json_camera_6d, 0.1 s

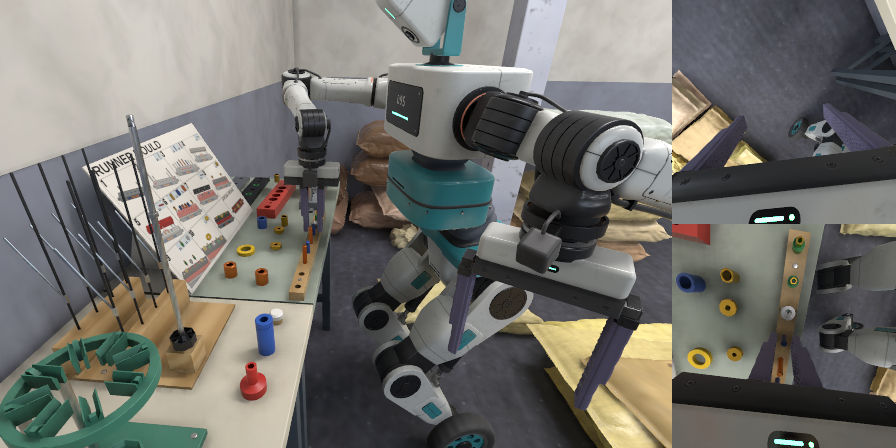R -58 5 902, -1 90 45, 100 5 -7, 24. L 213 168 418, -1 90 44, -83 -25 49, 128. Base. Camera 450, 1 -90 -44
{"right": {"position": [-0.058, 0.005, 0.902], "rotation": [0.085, -0.443, 0.893, 0.996, 0.050, -0.070], "gripper": 0.024}, "left": {"position": [0.213, 0.168, 0.418], "rotation": [-0.555, 0.358, -0.751, -0.832, -0.254, 0.493], "gripper": 0.128}, "base": [0.000, 0.000, 0.000]}

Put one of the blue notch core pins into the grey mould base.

{"right": {"position": [-0.058, 0.005, 0.902], "rotation": [0.085, -0.443, 0.893, 0.996, 0.050, -0.071], "gripper": 0.000}, "left": {"position": [0.213, 0.168, 0.418], "rotation": [-0.555, 0.358, -0.751, -0.832, -0.254, 0.493], "gripper": 0.128}, "base": [0.000, 0.000, 0.000]}
